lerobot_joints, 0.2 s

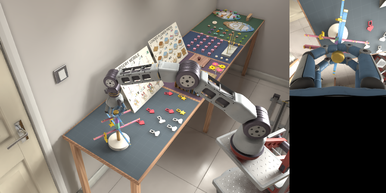R joints 39 52 57 0 72 127, 831 -455 1021, 0 0 -100, -97 -24 0, 0, tips 18 -6 130, 18 4 131, -18 5 131, -18 -5 131. Torso joints 441. Base. Camera 1164 559 2047, -34 -68 -64, -89 45 0
{"j1.pos": 38.9, "j2.pos": 51.5, "j3.pos": 57.0, "j4.pos": 0.0, "j5.pos": 71.8, "j6.pos": 126.9, "grip.pos": 0, "thumb_x.pos": 17.8, "thumb_y.pos": -5.8, "thumb_z.pos": 130.1, "index_x.pos": 18.4, "index_y.pos": 3.8, "index_z.pos": 130.9, "middle_x.pos": -18.4, "middle_y.pos": 4.9, "middle_z.pos": 130.8, "ring_x.pos": -18.4, "ring_y.pos": -4.9, "ring_z.pos": 131.1, "t1.pos": 441.2, "forward.pos": 0.0, "left.pos": 0.0, "turn_left.pos": 0.0}

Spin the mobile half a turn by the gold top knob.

{"j1.pos": 38.9, "j2.pos": 51.3, "j3.pos": 56.7, "j4.pos": -0.1, "j5.pos": 72.3, "j6.pos": 126.9, "grip.pos": 0, "thumb_x.pos": 18.4, "thumb_y.pos": 8.7, "thumb_z.pos": 119.1, "index_x.pos": 18.4, "index_y.pos": -19.2, "index_z.pos": 111.4, "middle_x.pos": -18.4, "middle_y.pos": -18.7, "middle_z.pos": 111.8, "ring_x.pos": -18.4, "ring_y.pos": 19.1, "ring_z.pos": 111.6, "t1.pos": 441.3, "forward.pos": -0.1, "left.pos": 0.1, "turn_left.pos": 0.0}
